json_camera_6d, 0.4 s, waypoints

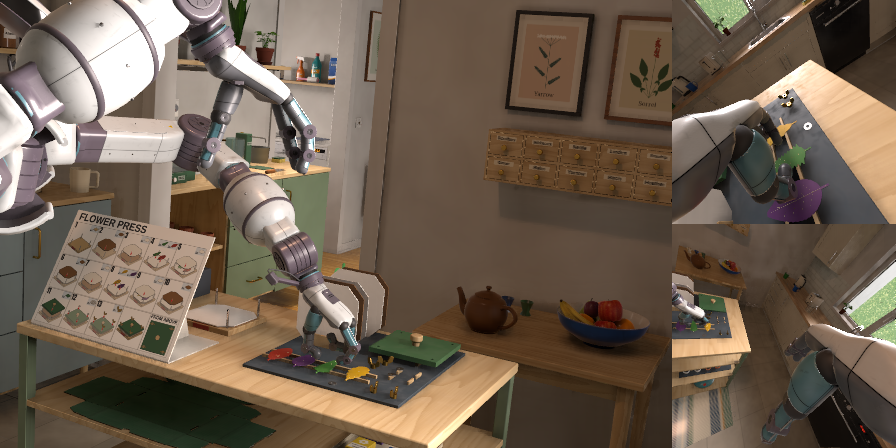R -124 -98 1310, -7 98 18, 94 1 34, 119, tips 21 -14 152, 30 130 154, 6 130 155. L -16 305 1943, -8 98 18, -89 -15 43, 23, tips 24 -28 133, 25 -88 135, 8 -55 93. Base. Camera 687, 8 -98 -18
{"right": {"position": [-0.124, -0.098, 1.310], "rotation": [-0.329, -0.191, 0.925, 0.942, 0.007, 0.337], "gripper": 0.119, "thumb": [0.021, -0.014, 0.152], "index": [0.030, 0.130, 0.154], "middle": [0.006, 0.130, 0.155]}, "left": {"position": [-0.016, 0.305, 1.943], "rotation": [-0.449, 0.130, -0.884, -0.890, -0.151, 0.430], "gripper": 0.023, "thumb": [0.024, -0.028, 0.133], "index": [0.025, -0.088, 0.135], "middle": [0.008, -0.055, 0.093]}, "base": [0.000, 0.000, 0.000]}

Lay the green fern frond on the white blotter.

{"right": {"position": [-0.124, -0.098, 1.309], "rotation": [-0.329, -0.191, 0.925, 0.942, 0.007, 0.337], "gripper": 0.119, "thumb": [0.021, -0.014, 0.152], "index": [0.030, 0.130, 0.154], "middle": [0.006, 0.130, 0.155]}, "left": {"position": [-0.020, 0.320, 1.948], "rotation": [-0.449, 0.130, -0.884, -0.890, -0.151, 0.430], "gripper": 0.022, "thumb": [0.024, -0.028, 0.133], "index": [0.025, -0.088, 0.135], "middle": [0.008, -0.055, 0.093]}, "base": [0.000, 0.000, 0.000]}
